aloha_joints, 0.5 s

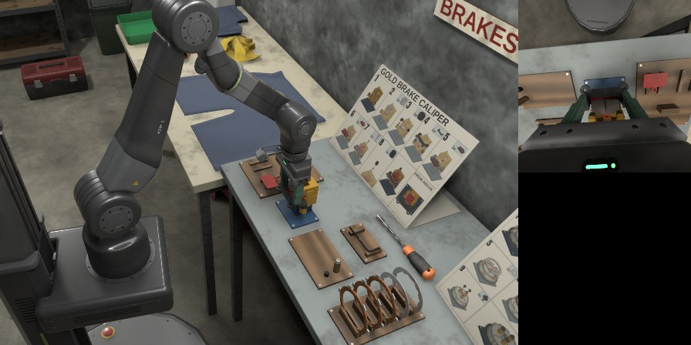R joints -18 37 95 0 48 8, 513 82 92, 0 0 -100, -17 98 0, 67. Torso joints 490. Base. Camera 196 -799 970, 19 73 -66, 97 -23 2
[-0.321, 0.646, 1.654, 0.000, 0.840, 0.147, 0.61, 0.490, 0.000, 0.000, 0.000]

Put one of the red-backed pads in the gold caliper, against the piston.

[-0.325, 0.624, 1.698, 0.000, 0.817, 0.152, 0.32, 0.490, 0.000, 0.000, 0.000]
